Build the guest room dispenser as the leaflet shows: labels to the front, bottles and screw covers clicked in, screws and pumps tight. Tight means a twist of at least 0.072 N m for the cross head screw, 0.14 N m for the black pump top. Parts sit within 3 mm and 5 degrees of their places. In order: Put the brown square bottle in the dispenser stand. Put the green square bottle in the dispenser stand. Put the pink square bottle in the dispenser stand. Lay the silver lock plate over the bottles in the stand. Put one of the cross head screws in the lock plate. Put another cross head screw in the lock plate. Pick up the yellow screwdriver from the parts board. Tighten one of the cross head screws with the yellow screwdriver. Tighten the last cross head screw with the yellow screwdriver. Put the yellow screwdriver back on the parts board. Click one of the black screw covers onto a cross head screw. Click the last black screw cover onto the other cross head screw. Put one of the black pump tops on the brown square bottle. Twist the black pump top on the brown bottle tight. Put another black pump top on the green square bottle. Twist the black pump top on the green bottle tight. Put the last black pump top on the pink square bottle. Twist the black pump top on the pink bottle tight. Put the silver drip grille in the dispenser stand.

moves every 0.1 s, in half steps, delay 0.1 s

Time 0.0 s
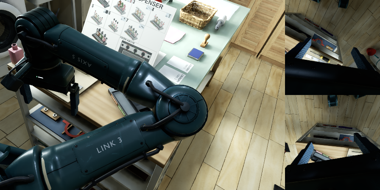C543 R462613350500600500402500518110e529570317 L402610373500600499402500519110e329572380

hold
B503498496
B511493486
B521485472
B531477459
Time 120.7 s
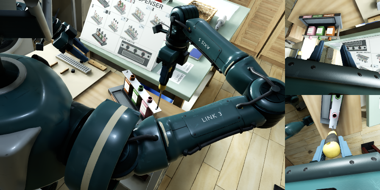C543 R540618399500600500575499567033e576570333 L469631433570571510486500599045e356591416

R499510504500624500500e498492499
R499510504500622500500e498492499
R499510504501624502500e496490499
R501510502501624502500
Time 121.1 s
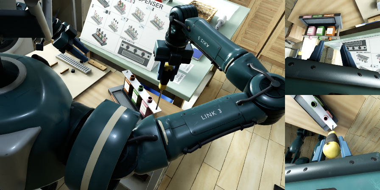C543 R540618399501600500600499496033e575568333 L469631433570571510486500599045e356591416

R501510502499624502500
R501510502500622500500
R499510502500624500500e496488499
R501510502500624500500e495484497
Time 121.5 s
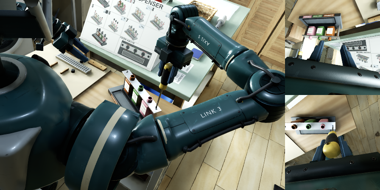C543 R540618400501600500553499415033e574565333 L469631433570571510486501599045e356591416

R501510502500626500500
R502510501499624502500
R502510501500622500500
R500508500500616500500
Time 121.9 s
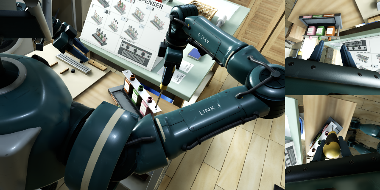C543 R541619400501600499479499402033e573563332 L469631433570571510486501599045e356591416

R500500500500576500500e495486495
R500492500501522502500
R500490500501458502500
R498492501500410500500
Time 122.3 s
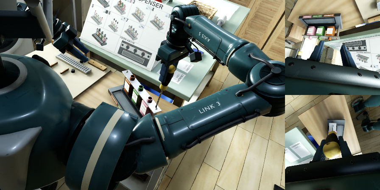C543 R541618400500600499432500427033e572561331 L469631433570571510486501599045e356591416

R498498501501386498500
R498500501500382500500e503510503
R498500499502382501500
R498498499502382501500
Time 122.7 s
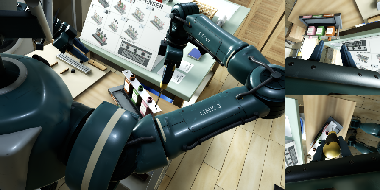C543 R540617400500600499498499400033e573563332 L469631433570571510486501599045e356591416

R498500499502380499500
R499500498500380500500e504510501
R501500498500380500500
R501500498500380500500
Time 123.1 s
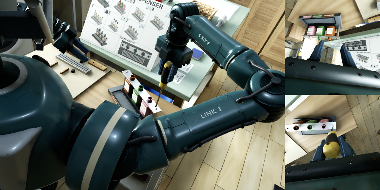C543 R540617400500600500574500432033e574566332 L469631433570571510486501599045e356591416

R501500498502382501500
R499500498500380500500e504510499
R501500498500380500500
R501500498500380500500
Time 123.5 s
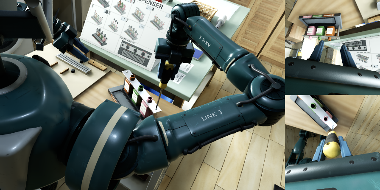C543 R540617399500600500598500522033e575569333 L469631433570571510486501599045e356591416

R502500499502382501500e505512497
R501500498502382501500
R501500498500380500500
R502500499500380500500e502508501
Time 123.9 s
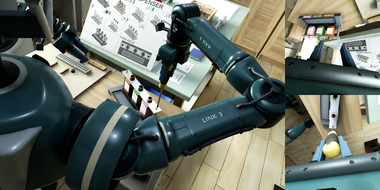C543 R540617399500600501556500583033e576571333 L469631433570571510486501599045e356591416

R504500501500380500500
R502498501502380501500
R502500501500382500500
R502502501500388500500e501506502
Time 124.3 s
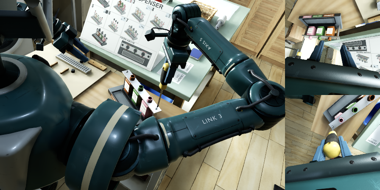C543 R540617399499600500475500597033e577574333 L469631433570571510486501599045e356591416

R502510501500426500500
R500516500500478500500
R498514499500542500500
R498510499500592500500
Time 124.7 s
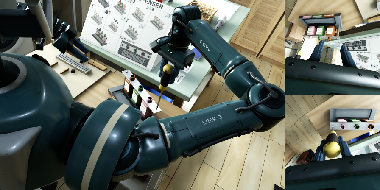C543 R541619399499600500432500573033e577575333 L469631433570571510486500599045e356591416

R498510499500616500500
R498510499500622500500e499492496
R498510501500622500500e497486497
R499510502499620502500
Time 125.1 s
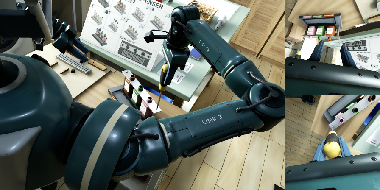C543 R540619399500600501495499600033e577574333 L469631433570571510486500599045e356591416

R499510502499620502500
R499510502499622502500
R497510503500624500500e498490499
R499510504500622500500e496486499
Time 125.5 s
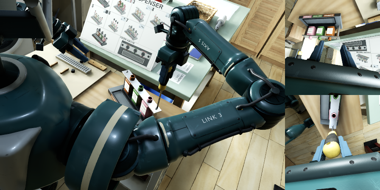C543 R540619399500600501572499569033e576572333 L469631433570571510486501599045e356591416

R499510502499622502500e496488499
R501510502499622502500e499492498
R499510502499622502500e498492499
R499510504499622502500e498494499
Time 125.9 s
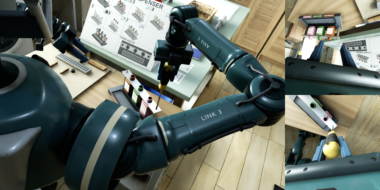C543 R540619399501600500600499491033e575569333 L469631433570571510486500599045e356591416

R499510502500620500500e496490499
R501510502499622502500e496490499
R501510502499622502500e497490497
R501510502499624502500e499494498
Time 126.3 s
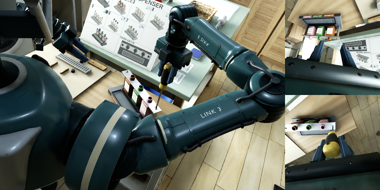C543 R540619400501600500559499419033e574566333 L469631433570571510486501599045e356591416

R499510502500622500500e499492498
R500510500499622502500e497488495
R500512500501620502500
R500512500501614502500
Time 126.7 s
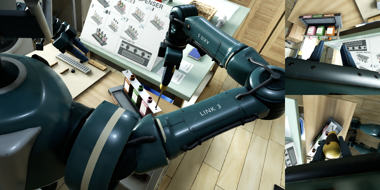C543 R541619400501600499467500406033e573563332 L469631433570571510486500599045e356591416

R500512500499576502500
hold
hold
hold
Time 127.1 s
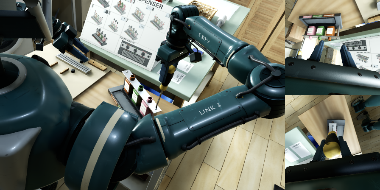C543 R541619400501600499431500428033e573562332 L469631433570571510486500599045e356591416

R500500500
R500492500499494502500
R498490501499454502500
R498492501502410501500
R498498501502388499500e503508503
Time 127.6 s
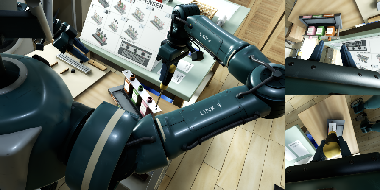C543 R541618400500600499440499420033e573562332 L469631433570571510486501599045e356591416

R500500500502382499500
R498500499500380500500
R498500499500382500500
R498500499500380500500e504510501
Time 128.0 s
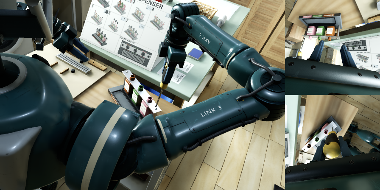C543 R540617400500600500519500402033e574565332 L469631433570571510486500599045e356591416

R499500498502380501500
R499500498502380501500 L500500500
R501500498500380500500
R501500498501380498500e502508501
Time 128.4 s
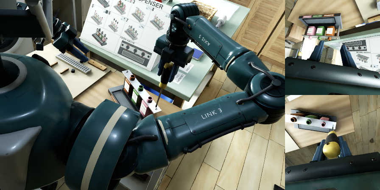C543 R540617399500600500586500450033e575568333 L469631433570571510486501599045e356591416

R500500500502380501500
R501500498502380501500
R501500498500382500500
R501500498500380500500e502508501
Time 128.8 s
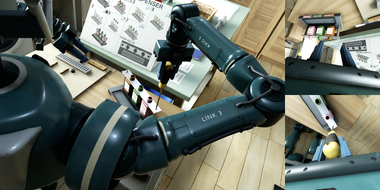C543 R540617399500600501595500533033e576571333 L469631433570571510486501599045e356591416

R501498498500382500500
R502500499500382500500
R502500499500380500500e501508502
R504500501502380501500
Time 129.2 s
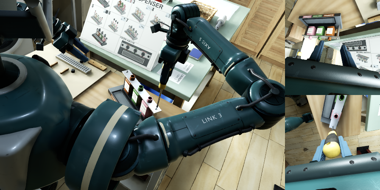C543 R540617399500600500538500593033e576573333 L469631433570571510486501599045e356591416

R502500501502380501500
R502500501500380500500
R502500501501388498500e501506502
R500510500500428500500
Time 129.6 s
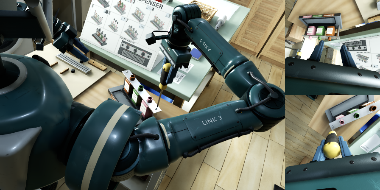C543 R541617399499600500454500589033e577575334 L469631433570571510486501599045e356591416

R500518500500478500500
R500516500500544500500
R500508500500592500500
R500506500501616498500e499492496
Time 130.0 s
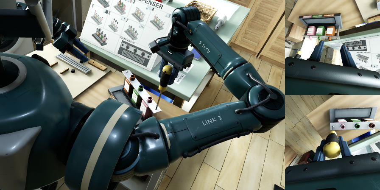C543 R540619399499600500438500578033e577576334 L469631433570571510486500599045e356591416

R500506500501620498500
R498504499499620498500
R499504502498620499500e498490499
R499504502498622499500
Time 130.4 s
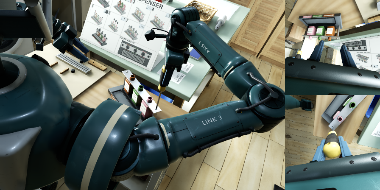C543 R540619399500600501516499599033e577575333 L469631433570571510486501599045e356591416

R500504500498622499500e496486499
R498506499498620499500
R498506501498620499500
R498506501498622499500
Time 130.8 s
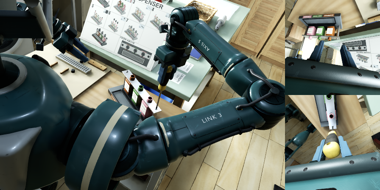C543 R540619399500600501585500553033e576572333 L469631433570571510486501599045e356591416

R499506502499620502500e496486499
R500506500499620502500
R499506502499620502500
R499506502499622502500
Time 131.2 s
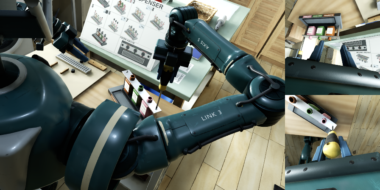C543 R540619399501600501595499470033e576569333 L469631433570571510486500599045e356591416

R499506502499622502500e496488499
R499506502499622502500
R499506502499622502500
R499506502501622502500
